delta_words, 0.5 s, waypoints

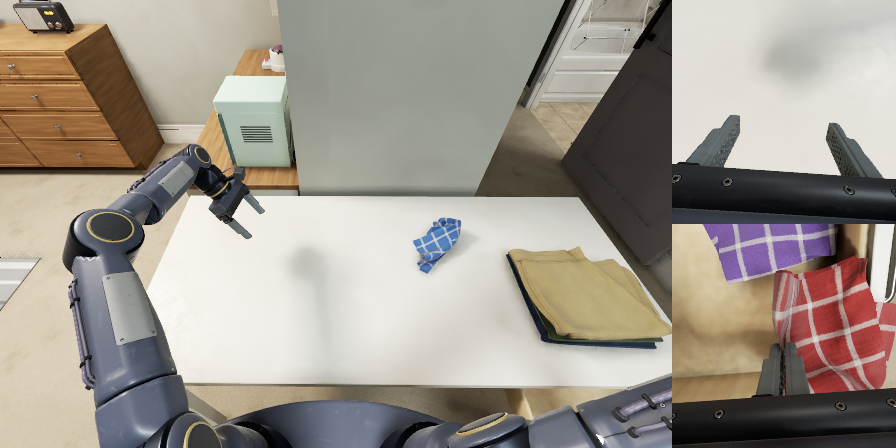R 533 774 -4, 3 100 0, -1 0 -100, 2. L -233 647 575, 52 85 -11, -21 0 -98, 86. Base. Head 0 49. Camera 1577, 0 75 66, 100 0 0

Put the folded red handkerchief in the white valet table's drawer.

R down 42 away 48 tipaway 0 close 1 L right 0 tipaway 0 B500500500
